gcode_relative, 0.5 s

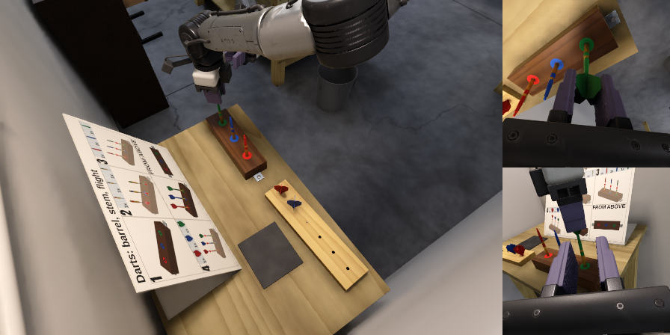R 425 -45 156, 83 54 15, 55 -84 0, 24. L 522 52 156, 0 0 -100, -68 -73 -1, 25. Camera 686 592 702, -21 -47 -86, -86 50 -6

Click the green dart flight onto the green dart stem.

T2 G91 G1 X0.4 Y-0.1 Z1.5 A-0.1 B-0.1 C0.0 S39.7
